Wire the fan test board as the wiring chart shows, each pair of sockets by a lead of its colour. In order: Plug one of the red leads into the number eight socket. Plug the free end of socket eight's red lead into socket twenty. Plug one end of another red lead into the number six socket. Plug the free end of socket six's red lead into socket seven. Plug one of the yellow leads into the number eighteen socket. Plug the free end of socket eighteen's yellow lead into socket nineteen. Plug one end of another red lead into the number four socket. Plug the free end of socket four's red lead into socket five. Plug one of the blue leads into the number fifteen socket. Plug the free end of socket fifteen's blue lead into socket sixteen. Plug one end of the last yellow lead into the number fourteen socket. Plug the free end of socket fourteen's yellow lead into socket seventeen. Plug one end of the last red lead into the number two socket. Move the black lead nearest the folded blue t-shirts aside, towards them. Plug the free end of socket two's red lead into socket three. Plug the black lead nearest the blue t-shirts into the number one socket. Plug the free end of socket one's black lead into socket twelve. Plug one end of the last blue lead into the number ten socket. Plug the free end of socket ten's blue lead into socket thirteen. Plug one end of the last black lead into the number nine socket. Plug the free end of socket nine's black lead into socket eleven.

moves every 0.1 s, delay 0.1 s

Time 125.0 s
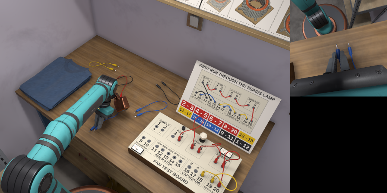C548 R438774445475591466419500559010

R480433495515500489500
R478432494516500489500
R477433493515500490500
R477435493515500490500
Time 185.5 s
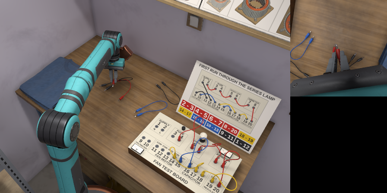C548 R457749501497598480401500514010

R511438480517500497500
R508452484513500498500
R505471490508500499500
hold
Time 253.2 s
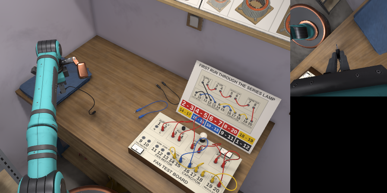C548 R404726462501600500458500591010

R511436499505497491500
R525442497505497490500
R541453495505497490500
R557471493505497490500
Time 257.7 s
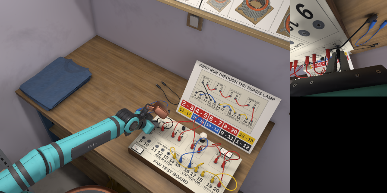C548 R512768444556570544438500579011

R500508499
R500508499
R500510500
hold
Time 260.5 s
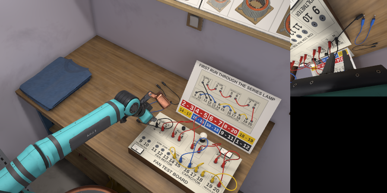C548 R506749442543586527447500585026

R469465502489509519500
R459476503489509520500
R452486504489509520500
R451496510490509521500
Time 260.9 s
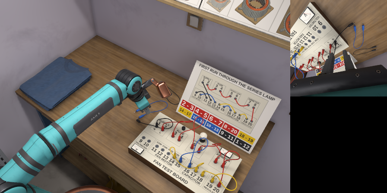C548 R496738443525596513456500590026

R455503517490509521500
R471512524491510522500
R489521528492509522500
R505529527493509522500
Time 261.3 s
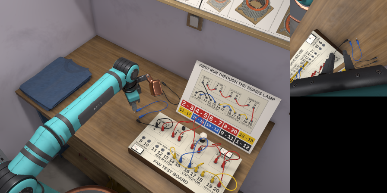C548 R483740449503600501466500594026

R513534523493509522500
R516534518495508518500
R515531514496506513500
R510521508498503507500
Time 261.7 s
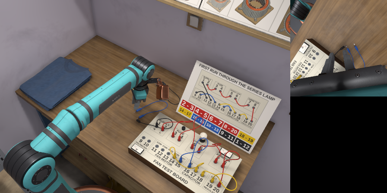C548 R487751457479598495476500597026

hold
hold
hold
R498500502501507498500
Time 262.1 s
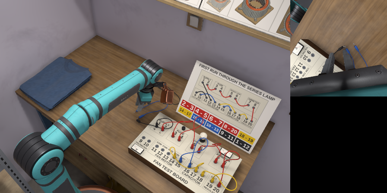C548 R489755458475597494477500597026

R496501504501515496500
R495503504501520494500
R496506503501522493500
R498510502500522493500
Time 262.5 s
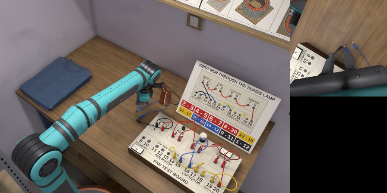C548 R488756459479598498493500600026

R499511502500522493500
R500511501500522493500
R500511500499523493500
R500511500499523494500
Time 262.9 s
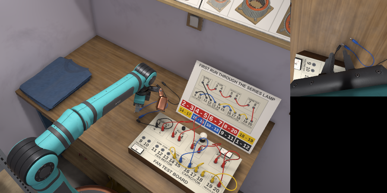C548 R488759460486599502515500599026

R500511500498523494500
R500512500498522494500
R500511499497522494500
R500511499497522494500
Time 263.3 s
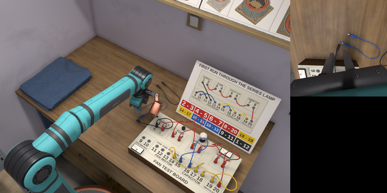C548 R488763460493600503541500591026

R500511499497522494500
R500511499496522494500
R500511499496522494500
R499511498495522495500
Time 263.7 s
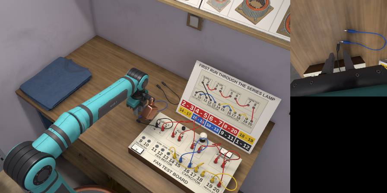C548 R489768460501600499565500576026

R499512498495522496500
R499514498496518496500
R499517499497514497500
R499513499
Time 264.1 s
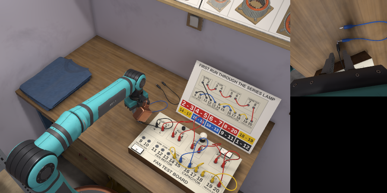C548 R489773460505600493581500558026

hold
R499501499500501500500
R499499499
hold
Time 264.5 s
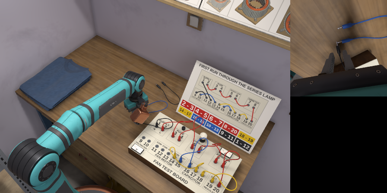C548 R489775460506599491584500554026

hold
R500508498
R501516496
R502521495
R502520495
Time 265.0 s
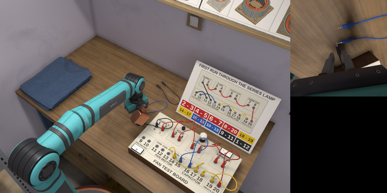C548 R489780459506599491584500554026

R501517496
R501514497
R500508498
hold
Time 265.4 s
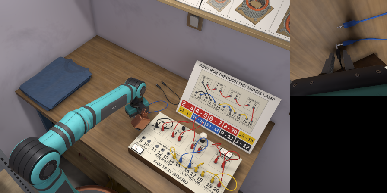C548 R489785459506599491584500554026

hold
hold
R500499499499500500474
hold
hold
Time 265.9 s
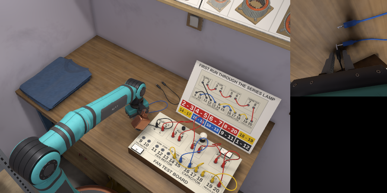C548 R489785458506599491584500554016

hold
R499494499
R499486499
R499476499
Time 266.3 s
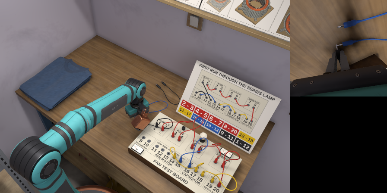C548 R489785458506599490584500554010

R500468499
R500463499
R499462499
R499468499
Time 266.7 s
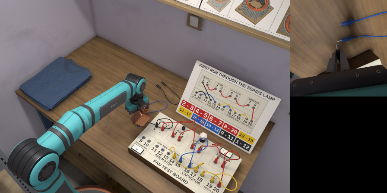C548 R490775458506599491584500554010

R499480499
hold
hold
hold
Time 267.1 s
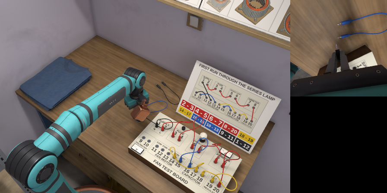C548 R489768458506599490584500554010

R502489494498493498500
R505479489495486496500
R507470484493480494500
R508469482493479493500
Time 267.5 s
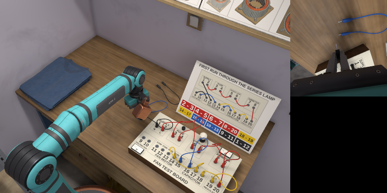C548 R491763456510599487577500564010

R509472478493478492500
R511475475493478491500
R512479472494478491500
R512483470494478490500
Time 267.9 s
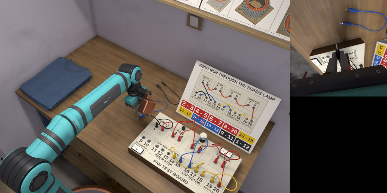C548 R494755448523596484558500582010

R512488468495478490500
R513491468495478490500
R513494468496478490500
R513495468497478489500
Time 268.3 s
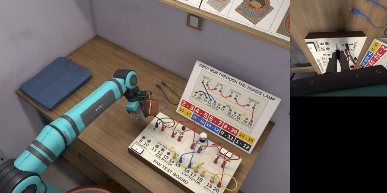C548 R499752438537592486535500594010

R513497468498478489500
R512498468498478489500
R512499468499478489500
R512499469500478489500
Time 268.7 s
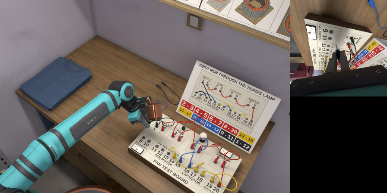C548 R503751428550587495510500599010

R512500469501478489500
R513500470501478489500
R513501470502478489500
R514503471503478489500
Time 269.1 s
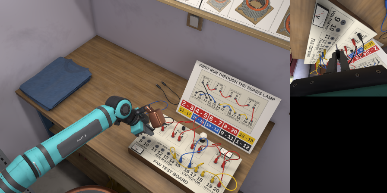C548 R507752418559580509484500599010

R515506473504478489500
R517509477504478489500
R519513484504479489500
R520516492505480490500
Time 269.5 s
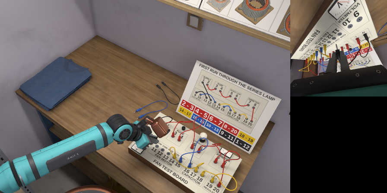C548 R512755410563572528459500591010

R520520501505480491500
R519521507505481491500
R518521510504486493500
R516519510503492496500
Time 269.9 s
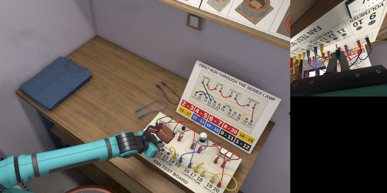C548 R518762412562564545441500581010

R511513507
hold
R502503501
hold
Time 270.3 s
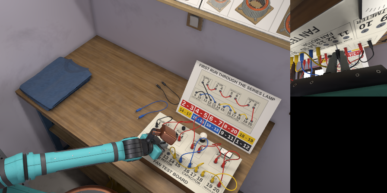C548 R521765414561563548439500579010

hold
hold
R500500499500500500505
R501502499
R502504500
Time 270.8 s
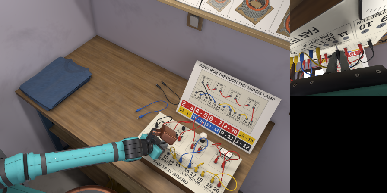C548 R521765414561563548439500579011

R502506500
R501506500
R498505498
R496502496
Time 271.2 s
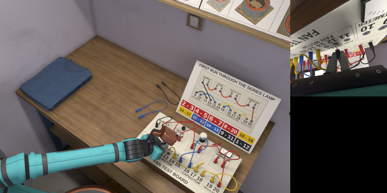C548 R521767414561563548439500579011

R495501495
R494501494
R494502494
R495504495
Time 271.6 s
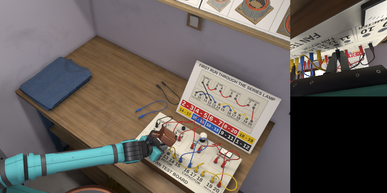C548 R520768413562562548439500579011

R497507497
R498509498
R499510499
R500510499
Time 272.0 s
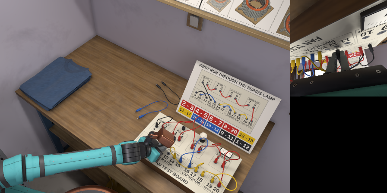C548 R519769412562562548439500579011

R501510500
R501509500
R501507500
hold
